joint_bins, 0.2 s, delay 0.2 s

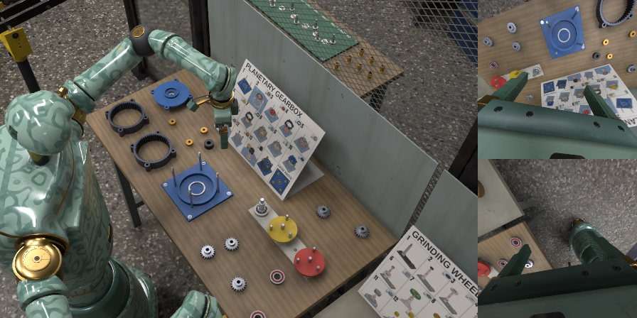R joints 84 72 -79 113 122 -111 -33, 416 -364 181, -1 0 -100, -94 -34 1, 110. L joints 121 37 -104 89 146 -113 86, 512 208 329, 0 0 -100, 0 100 0, 110. Torso joints 351. Base. Camera 472 -798 1511, 5 60 -80, 100 -9 0

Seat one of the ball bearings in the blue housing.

128 129 128 128 128 128 128 255 128 128 128 129 128 128 129 255 128 139 112 153
